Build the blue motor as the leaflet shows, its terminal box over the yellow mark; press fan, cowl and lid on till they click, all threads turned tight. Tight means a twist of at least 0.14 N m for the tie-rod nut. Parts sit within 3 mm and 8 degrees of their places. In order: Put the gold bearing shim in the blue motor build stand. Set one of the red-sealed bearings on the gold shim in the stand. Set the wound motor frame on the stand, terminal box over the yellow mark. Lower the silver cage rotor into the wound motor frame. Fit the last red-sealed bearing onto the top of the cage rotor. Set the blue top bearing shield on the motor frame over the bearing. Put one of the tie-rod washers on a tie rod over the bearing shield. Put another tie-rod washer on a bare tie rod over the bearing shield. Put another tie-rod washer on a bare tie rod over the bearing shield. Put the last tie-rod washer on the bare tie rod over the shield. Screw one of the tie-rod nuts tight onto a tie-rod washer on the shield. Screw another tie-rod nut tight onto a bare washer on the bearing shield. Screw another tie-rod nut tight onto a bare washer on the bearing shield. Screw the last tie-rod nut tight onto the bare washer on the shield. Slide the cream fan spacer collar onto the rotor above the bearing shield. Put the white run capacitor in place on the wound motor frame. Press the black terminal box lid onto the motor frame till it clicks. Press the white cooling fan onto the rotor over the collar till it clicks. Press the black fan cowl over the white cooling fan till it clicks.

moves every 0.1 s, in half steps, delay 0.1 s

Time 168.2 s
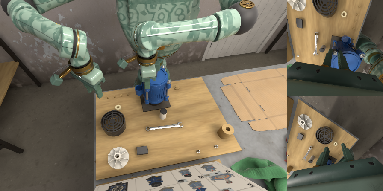C554 R452616336501600499417501556040e397558383 L501619350499600499487501599012e572562367

hold
L499500502500528500500
L499500502500572500500
L499500502500602500500
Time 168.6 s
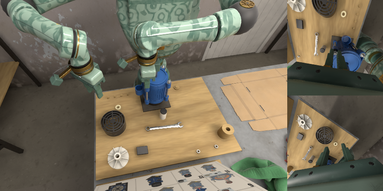C554 R452616336501600499417501555040e397558383 L501619350499600499503501600012e572560367

L499500502500612500500
L499500502500614500500
L499500502498614499500
L500500500497612501500
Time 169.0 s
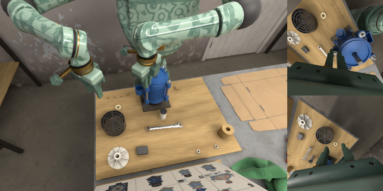C554 R452616336500600499417501555040e397558383 L501620350500600500577500564012e571555366

L500500500499612502500
L498500499499614502500
L498500499497614501500
L498500499497614501500
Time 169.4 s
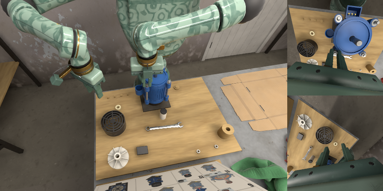C554 R453616336500600499417501555040e397558383 L501620351500600500599500484012e570550367

L498498499499612502500e502492501
L497498501499612502500
L497498501499614502500
L497498501499614502500
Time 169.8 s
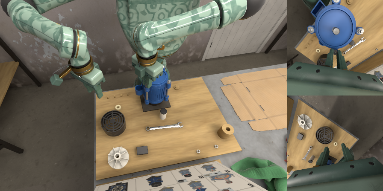C554 R452616336500600499417501555040e397558383 L501620350500600500553500415012e570547367

L496498500499614502500
L496498500499614502500
L497498501499614502500
L497498501499614502500
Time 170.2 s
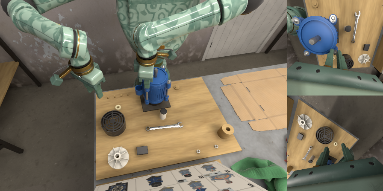C554 R453616336500600499417501556040e397558383 L501620350500600500471500404012e568544367

L497498501499614502500
L497498503499612502500
L497498503499612502500
L497498503499588502500
